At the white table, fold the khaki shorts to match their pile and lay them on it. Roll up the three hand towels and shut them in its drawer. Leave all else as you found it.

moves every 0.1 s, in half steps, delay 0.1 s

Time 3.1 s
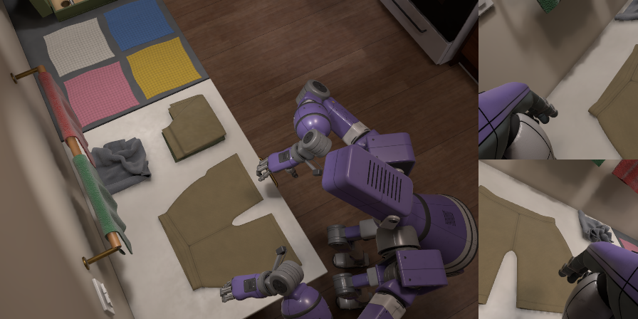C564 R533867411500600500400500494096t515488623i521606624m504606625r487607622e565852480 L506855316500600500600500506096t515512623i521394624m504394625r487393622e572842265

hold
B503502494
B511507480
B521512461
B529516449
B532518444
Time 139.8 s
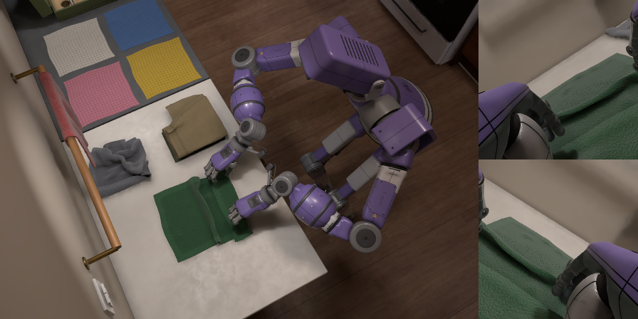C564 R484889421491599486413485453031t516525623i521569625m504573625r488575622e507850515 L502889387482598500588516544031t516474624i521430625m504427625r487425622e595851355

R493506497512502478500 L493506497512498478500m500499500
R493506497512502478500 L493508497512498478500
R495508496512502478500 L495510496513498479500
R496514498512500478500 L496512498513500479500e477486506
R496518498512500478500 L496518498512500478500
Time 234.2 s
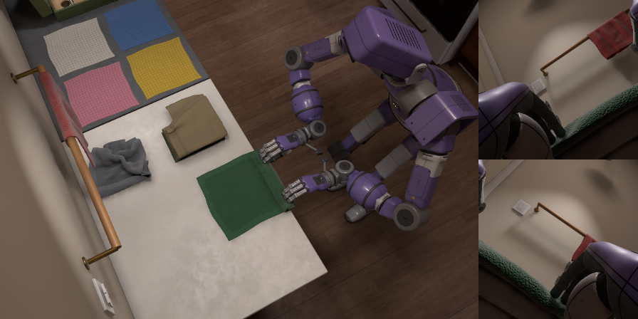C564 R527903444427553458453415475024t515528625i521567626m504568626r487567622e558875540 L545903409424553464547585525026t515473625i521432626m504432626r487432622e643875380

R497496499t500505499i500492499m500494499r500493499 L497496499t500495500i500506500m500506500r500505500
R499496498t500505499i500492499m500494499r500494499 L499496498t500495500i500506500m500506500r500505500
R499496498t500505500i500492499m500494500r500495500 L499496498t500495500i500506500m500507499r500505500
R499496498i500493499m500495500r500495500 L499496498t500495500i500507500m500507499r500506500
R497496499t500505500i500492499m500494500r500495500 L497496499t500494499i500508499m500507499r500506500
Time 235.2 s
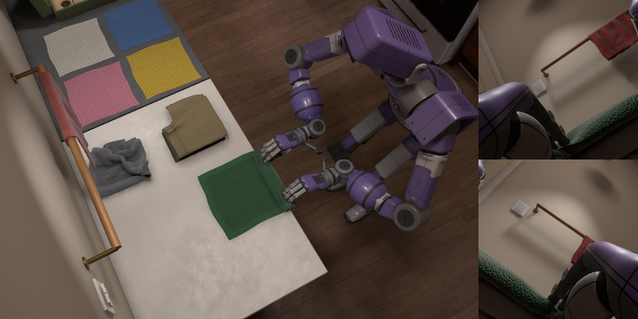C564 R527901443427553458453415475009t515532625i521557627m504555627r487552623e558874541 L545901409424553464547585525006t515467626i521446627m503445627r487447622e643874379

R499498498t500505498i500495498m500496498 L497498499t500489498i499507498m501504498r500505500
Rt501517495i499489496m501494496 Lt501478493i498513495m500506496
R500500500t502527491i499484494m501492495 L500500500t503469488i498519492m501509494
Rt503534486i498481492m501489494 Lt503466485i498520491m501511494
L500502500
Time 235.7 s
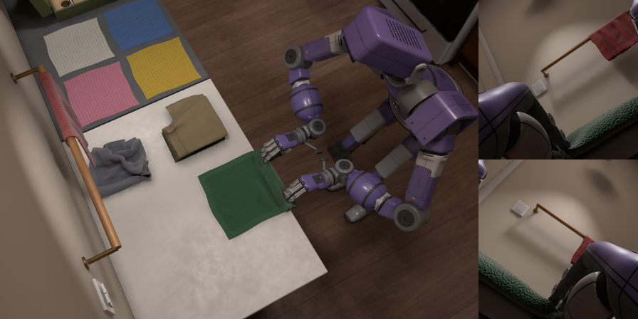C564 R526900443427553458453415475005t515534625i522554626m504553626r487548622e558874541 L544900408423553464547585525003t515466625i520449626m504447626r487451622e643874379

Rt503532486
Ri492488495 Li498520491
R497500499501500497500 L499502498502500499500
R497498499503500493500t504532486i494486494 L497500499504500492500
R494496499507500488500i499483492m502489495e487486502 L496496498507500486500
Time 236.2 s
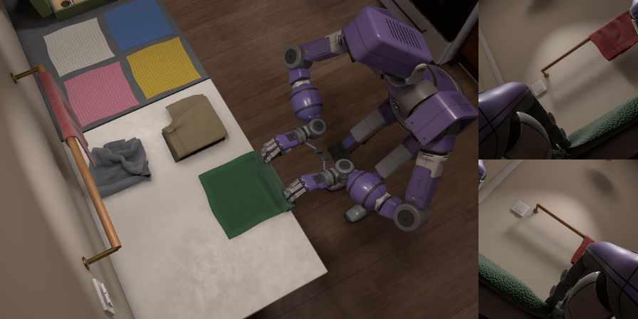C564 R526900443428555458451417475002t513535625i519552626m503552626r487547621e557874541 L544900408425555464549583526002t516465625i522449626m504447626r487451622e643874379

R493494497510500483500t505532486 L496494498509500482500
R493494497512500478500 L495494496513500479500
R493492497512500475500 L494492494513500477500e489478483
R493492497514500474500 L492492496514500474500
R491492497514500474500 L492492496514500474500
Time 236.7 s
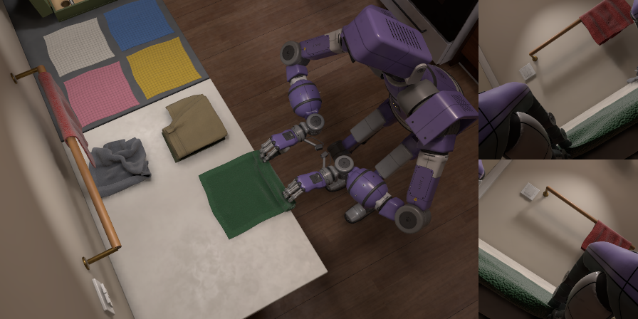C564 R526899443439570464437429467002t513535625i519551625m504552626r487547621e553869541 L544899408435570470562571533002t516465625i522449626m504448626r487452622e641870375

R491492497514500474500 L492492496514500474500
R491492497514500474500e477474491 L492492496514500474500
R492494496514500474500m501489495e478472488 L492496496514500474500
R491494497514500474500 L491494494512500475500
R491496497514500474500 L491494494512500475500m500510495
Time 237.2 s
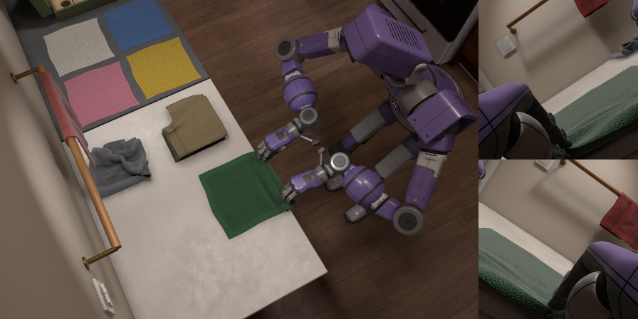C564 R524897442458587474423450460002t513534625i519551625m504552626r487547621e548863539 L542897407454587480577549541001t516465625i522450626m504449626r488453622e637864373

R489494495514500474500 L489496495514500474500
R489496495514500474500 L489496495514500474500
R489496495514500474500 L491496494514500474500t503466485e471472493
R489496495514500474500 L490494492514500474500
R489496495514500474500i501484493 L488496493514500474500
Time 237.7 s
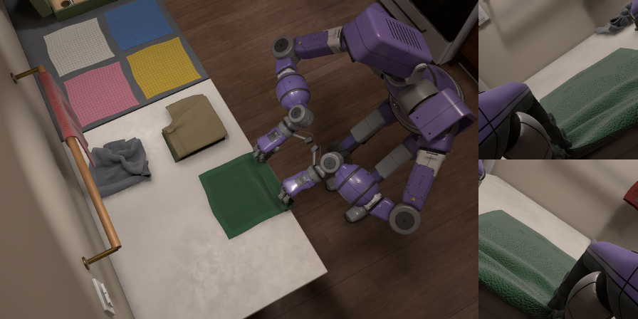C564 R522896441482598487414478455002t514534625i519550625m504551626r487547621e544858534 L540896406479597493586522545001t515466625i522451625m503450625r488453622e630858371

R488496493514500474500 L488496493514500474500i497518491
R488498493514500474500 L488498493514500474500
R488498493514500474500e484476472 L487498492514500474500
R487498494514500474500 L487498492514500474500
R486498493515500476500 L487500492512500475500
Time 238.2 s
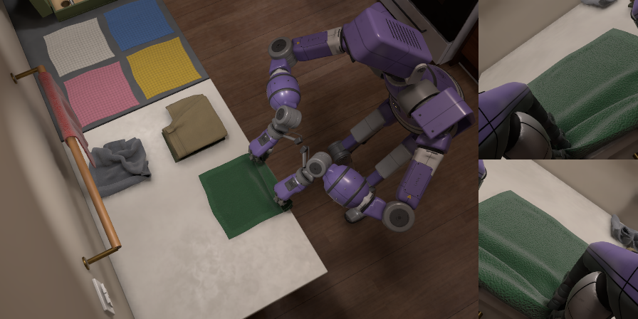C564 R520896440504600498411503454002t514533625i519550625m504551626r487547621e540852528 L538896405501600505588497547000t515466625i521451625m503451625r488453622e622854372

R486500493514500474500 L487500492512500475500
R487502494514500474500 L487500492514500474500
R487502494514500474500 L488502493514500474500
R486502493515500473500 L486502493514500474500
R486504493515500473500 L487504492514500471500
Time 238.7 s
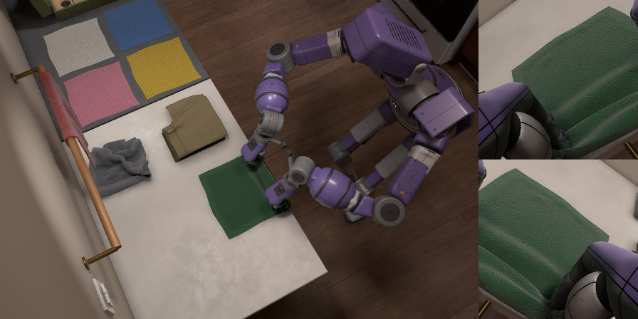C564 R518896438528595511416530456002t514533625i519550625m504550625r487547621e538849517 L536896404525595517584470544000t515466625i521451625m503451625r488453622e613850377

R486502493515500473500 L484502491514500471500
R486502493514500474500 L484502491514500474500
R483502492512500475500 L484502491512500475500
R483504492512500478500 L484504491512500478500
R482504491511500481500 L481504489511500481500
